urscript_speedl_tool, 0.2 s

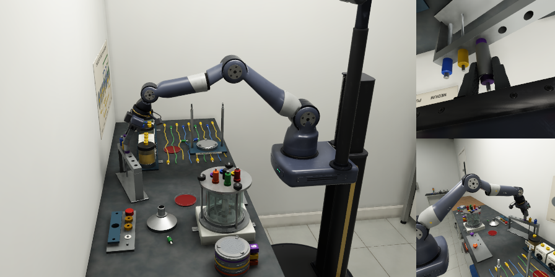R -330 657 1511, -47 88 -8, 17 0 -99, 23. Base. Camera 1713, 0 39 92, 100 0 0

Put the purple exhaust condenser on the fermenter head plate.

speedl(in_tool([-0.045, 0.000, -0.084, 0.00, 0.00, 0.00]), a=5)
rq_move(217)
set_base([0.000, 0.000, 0.00])
